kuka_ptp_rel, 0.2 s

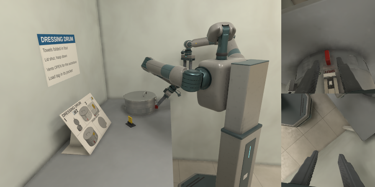R joints 130 45 -118 109 -64 83 -34, 547 -261 331, 0 0 -100, 100 0 0, 50. L joints 98 1 -124 104 -114 87 -33, 610 38 76, 49 40 -77, -62 78 0, 42. Torso joints 708. Base. Camera -567 997 667, 80 -52 -31, -56 -83 -4

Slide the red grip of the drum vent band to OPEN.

R: PTP_REL {A1 0.01, A2 0.08, A3 -0.01, A4 0.03, A5 -0.02, A6 0.00, A7 -0.04}
L: PTP_REL {A1 -1.82, A2 2.62, A3 1.51, A4 -3.44, A5 2.16, A6 -4.41, A7 -4.47}
